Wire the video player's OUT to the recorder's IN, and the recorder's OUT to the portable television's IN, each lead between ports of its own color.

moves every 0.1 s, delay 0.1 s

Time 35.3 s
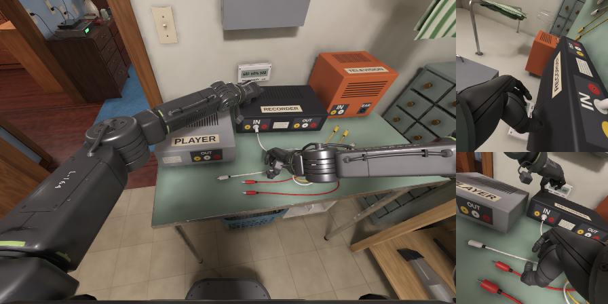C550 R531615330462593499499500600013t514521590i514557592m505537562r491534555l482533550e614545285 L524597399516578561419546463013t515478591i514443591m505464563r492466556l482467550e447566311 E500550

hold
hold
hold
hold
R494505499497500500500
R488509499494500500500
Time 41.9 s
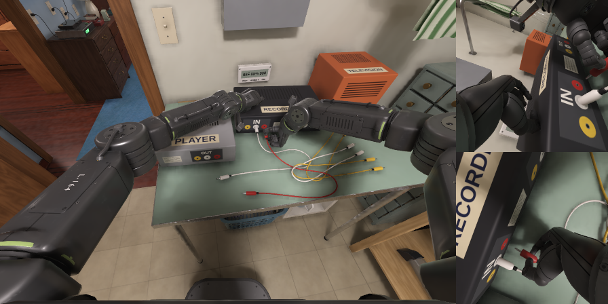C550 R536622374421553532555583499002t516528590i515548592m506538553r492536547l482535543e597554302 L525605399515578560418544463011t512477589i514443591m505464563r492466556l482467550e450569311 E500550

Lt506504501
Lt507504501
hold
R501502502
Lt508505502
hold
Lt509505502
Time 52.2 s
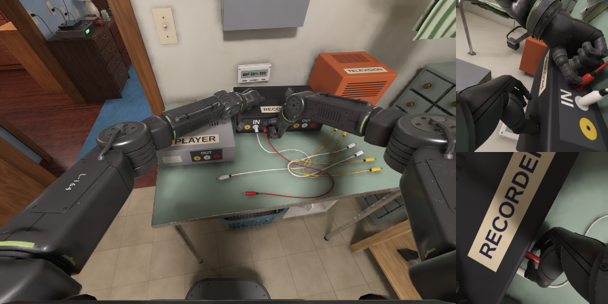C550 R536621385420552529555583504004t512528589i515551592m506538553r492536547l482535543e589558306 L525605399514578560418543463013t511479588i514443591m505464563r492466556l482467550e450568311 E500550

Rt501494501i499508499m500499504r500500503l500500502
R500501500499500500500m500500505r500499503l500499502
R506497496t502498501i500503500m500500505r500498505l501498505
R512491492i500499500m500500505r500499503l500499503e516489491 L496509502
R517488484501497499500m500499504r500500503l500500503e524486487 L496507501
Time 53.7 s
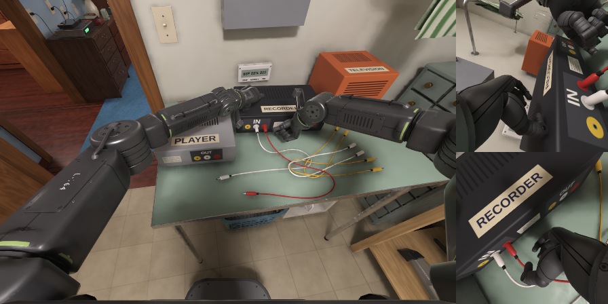C550 R544616373422561509558568545012t514522590i514557591m506536562r492534555l482533550e603552296 L524601398516578561418545464021t518487590i514443591m505464563r492466556l482467550e448568310 E500550

R502500490512481492500 L498493498t497493500
R503500489512481491500e509496492 L498493497t498495500
R503501488511481491500e507495494 L497493497500499500500
R503501488511480491500 L497493497
R502501487511480492500 L497493497500498500500
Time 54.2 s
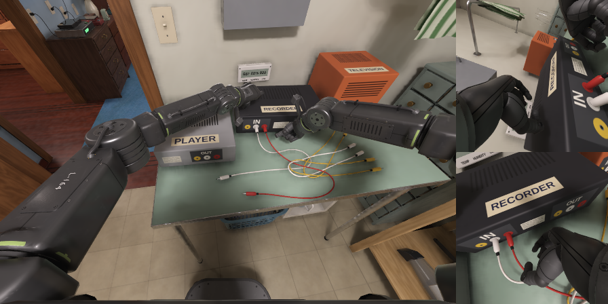C550 R546616369429570499550551570012t514522590i514557591m506536562r492534555l482533550e607551293 L523599398515578561419545463013t514479590i514443591m505464563r492466556l482467550e446567310 E500550

R503501487511480492500 L498493497
R503501486512481492500 L497493497501498499500
R503501486512481491500 L497493497
R502501486512480491500 L497494497500498499500
R502501486511480491500 L497494497
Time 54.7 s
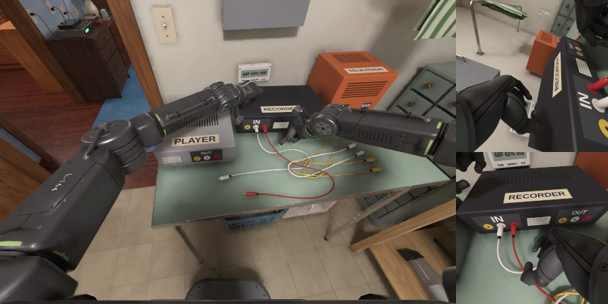C550 R548617363438579493533533589012t514522590i514557591m506536562r492534555l482533550e611551289 L522596397515577562420546462013t514479590i514443591m505464563r492466556l482467550e444567310 E500550

R503501486511480492500 L497494497500498500500
R503501486511481492500 L497494497
R502501486511481492500 L497494496
R502501486511480491500 L497494496500499499500
R502501486511480491500e508496491 L496494497500498499500
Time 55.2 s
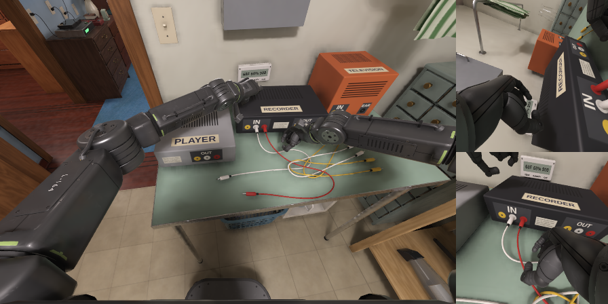C550 R549618358451587491509516598012t514522590i514557591m506536562r492534555l482533550e615551285 L521593396513578562421546460013t514479590i514443591m505464563r492466556l482467550e442568310 E500550

R502501486511482492500e507496491 L496495497
R502501487510484493500 L496495497
R501501490508487495500 L497496497500499500500
R501501493505490496500
L499499498
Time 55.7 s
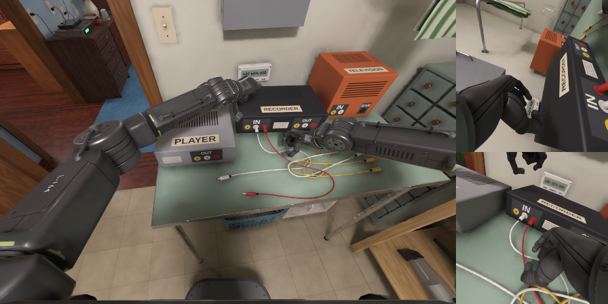C550 R551618354462592493487502599012t514522590i514557591m506536562r492534555l482533550e617550281 L520591395513578562422546458013t514479590i514443591m505464563r492466556l482467550e440568310 E500550

R500500497
hold
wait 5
R499500498
hold
R499500498
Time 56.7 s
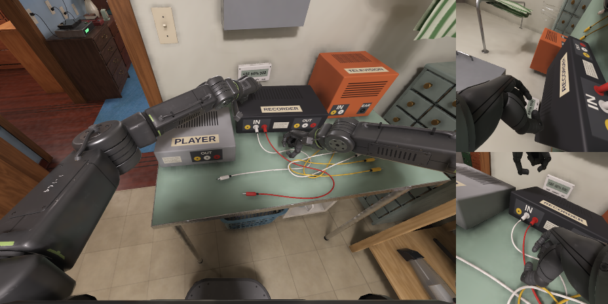C550 R551618353463593493483501599012t514522590i514557591m506536562r492534555l482533550e618550281 L520591395512578562422546458013t514479590i514443591m505464563r492466556l482467550e440568310 E500550

hold
hold
B498502500
B493508500
B484518500
B475529500
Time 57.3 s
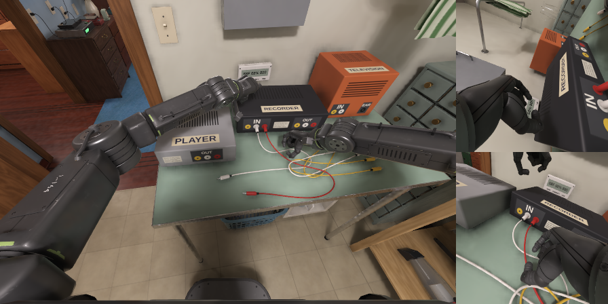C550 R551618352463593493483501599012t514522590i514557591m506536562r492534555l482533550e617550280 L520591395512578562422546458013t514479590i514443591m505464563r492466556l482467550e439568309 E500550

B468537500
B464543500
B461546500
B460547500
B461545500
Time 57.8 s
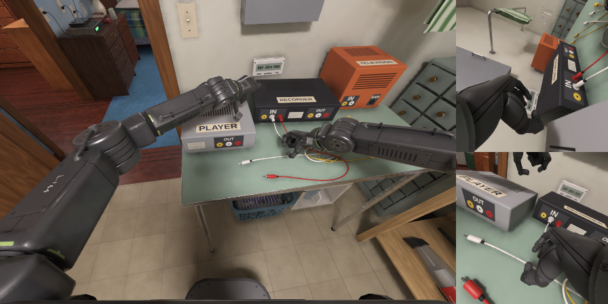C550 R551618352463593493483501599012t514522590i514557591m506536562r492534555l482533550e618550280 L520591395512578562422546458013t514479590i514443591m505464563r492466556l482467550e440568310 E500550

B464541500
B470535500
B477527501
B486517501
B494507500
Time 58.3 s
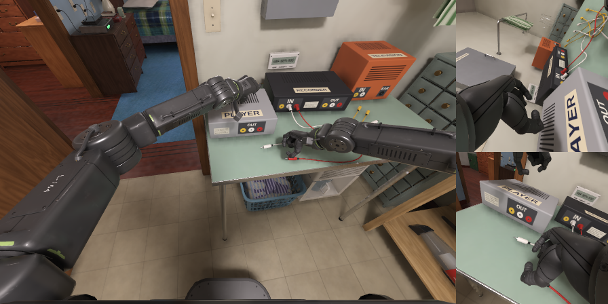C550 R551618353463593493483501599012t514522590i514557591m506536562r492534555l482533550e619550281 L520590396513578562422546458013t514479590i514443591m505464563r492466556l482467550e441568310 E500550

hold
hold
hold
hold
hold
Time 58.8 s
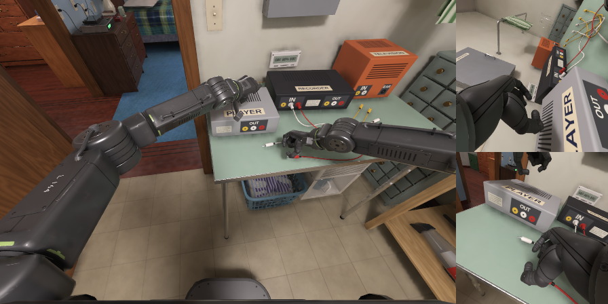C550 R551618352463593493483501599012t514522590i514557591m506536562r492534555l482533550e618550280 L520591395512578562422546458013t514479590i514443591m505464563r492466556l482467550e440568309 E500550

hold
hold
R501499506
R502498514
R503498525
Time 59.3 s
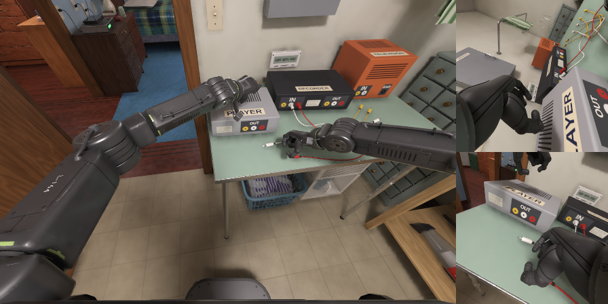C550 R551618353463593493483501599012t514522590i514557591m506536562r492534555l482533550e618550281 L520591395512578562422546458013t514479590i514443591m505464563r492466556l482467550e440568310 E500550

R503499534501500500500
R501500538
R499502537
R498504529
R498504521
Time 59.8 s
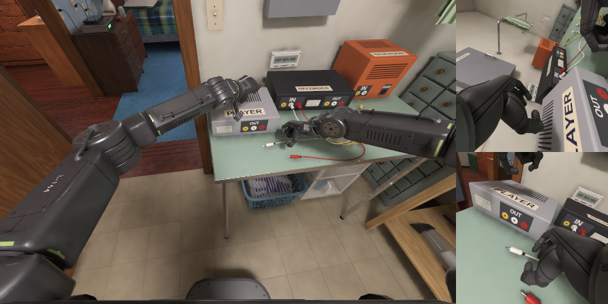C550 R552617366463593493483501599012t514522590i514557591m506536562r492534555l482533550e612550288 L520591395512578562422546458013t514479590i514443591m505464563r492466556l482467550e440568310 E500550

R499503512
hold
hold
hold
hold
